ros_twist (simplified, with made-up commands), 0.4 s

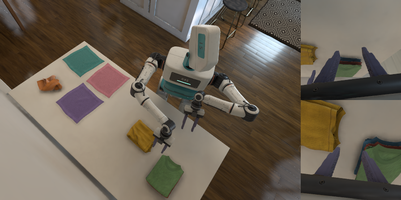R 593 -24 901, 28 -3 -96, 30 95 6, 60. L 398 128 927, 59 3 -81, -6 100 0, 60. Base. Camera 924 -84 2128, -47 -8 -88, -31 95 9

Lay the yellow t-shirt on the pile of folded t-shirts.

right_twist: {linear: {x: -0.008, y: -0.096, z: 0.000}, angular: {x: 0.00, y: 0.00, z: -0.18}}
right_gripper: {position: 0.060}
left_twist: {linear: {x: 0.003, y: -0.006, z: 0.001}, angular: {x: 0.00, y: 0.00, z: -0.02}}
left_gripper: {position: 0.060}
cmd_vel: {linear: {x: 0.000, y: 0.000}, angular: {z: 0.155}}
